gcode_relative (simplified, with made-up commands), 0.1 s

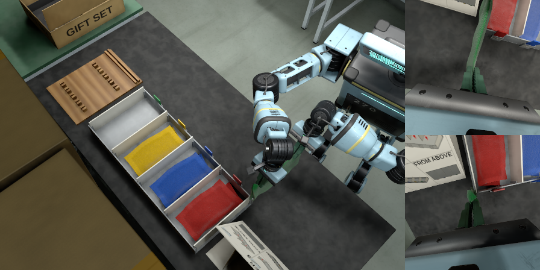R 643 -204 208, 20 -5 -98, -21 -98 1, 6. L 473 -165 208, 40 -8 -91, -20 -98 0, 4. Base. Camera 1193 -47 1479, -40 -30 -87, -60 80 0

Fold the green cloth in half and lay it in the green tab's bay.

T1 G91 G1 X0.0 Y0.0 Z0.0 A0.0 B0.0 C0.0 S7.0
T2 G91 G1 X0.0 Y0.0 Z0.0 A0.0 B0.0 C0.0 S2.3
M100 (base) 0.5 -4.5 0.0
